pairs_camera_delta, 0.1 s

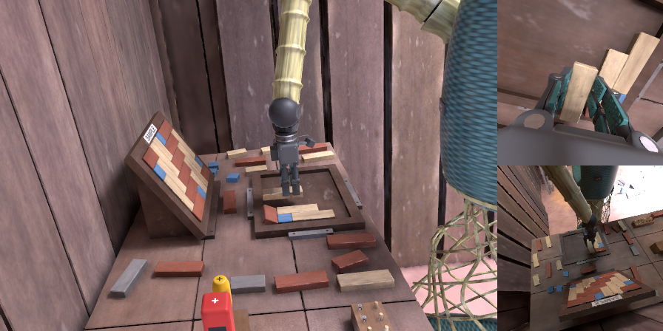R 124 62 1190, 11 91 41, 1 41 -91, 39. Base. Camera 642, -10 -90 -42

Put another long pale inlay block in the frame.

position x=+0 y=+1 z=+6 rotation rx=+0.4 ry=+0.0 rz=+0.0 grip=-38 | base forward=+0 left=+0 turn_left=+0.0
